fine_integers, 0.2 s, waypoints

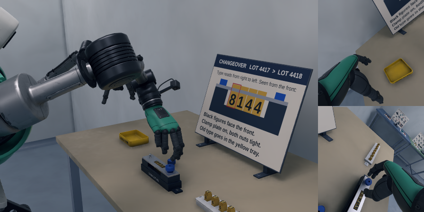R 508 -189 96, 2 1 -100, 6 -100 -1, 38, tips 15 21 125, 24 73 126, 7 73 126, -10 40 66, -21 39 60. L 541 251 158, 0 0 -100, -100 0 0, 96, tips 15 12 123, 23 -106 124, 6 -106 125, -10 -40 66, -21 -39 60. Base. Camera 11 -1055 511, 46 85 -27, 87 -48 -4
50766,-18898,9616,-31279,-917,-319,3763,1492,2059,12452,2393,7318,12588,658,7328,12556,-975,4046,6618,-2146,3888,5975,54072,25130,15790,22212,-22212,-4,9600,1505,1229,12299,2323,-10554,12429,595,-10616,12531,-1009,-4023,6649,-2132,-3920,6003,0,0,0

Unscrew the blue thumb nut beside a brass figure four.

49847,-20334,7986,-30828,5272,-94,3750,1482,2076,12451,2392,7300,12585,658,7332,12552,-978,4059,6621,-2126,3941,5920,54095,25109,15809,22216,-22210,7,9600,1501,1196,12309,2262,-10564,12424,551,-10617,12530,-1016,-4020,6674,-2107,-3923,6007,-1,3,-1
